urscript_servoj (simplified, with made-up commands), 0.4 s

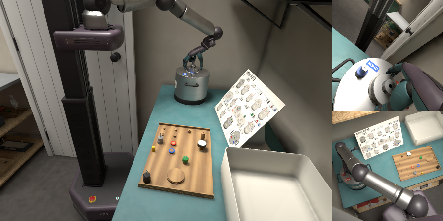R joints -29 88 -36 37 -129 -99 13, 568 202 997, 1 0 -100, -99 16 -1, 82, tips 16 -2 124, 24 96 125, 6 95 125, -10 41 63, -22 40 57. Torso joints 935. Base. Camera 285 -992 1394, 9 85 -51, 100 -8 4
servoj([-0.5003, 1.5298, -0.6348, 0.6453, -2.2594, -1.7226, 0.2223])
rq_move(36)
set_thumb([0.016, -0.002, 0.124])
set_index([0.024, 0.096, 0.125])
set_middle([0.006, 0.095, 0.125])
set_ring([-0.010, 0.041, 0.063])
set_little([-0.022, 0.040, 0.057])
set_torso([0.935])
set_base([0.000, 0.000, 0.0000])

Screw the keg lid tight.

servoj([-0.6495, 1.5725, -0.7513, 0.5992, -2.5394, -1.7493, -0.3831])
rq_move(64)
set_thumb([0.015, 0.003, 0.124])
set_index([0.024, 0.091, 0.125])
set_middle([0.006, 0.090, 0.125])
set_ring([-0.010, 0.040, 0.066])
set_little([-0.021, 0.039, 0.060])
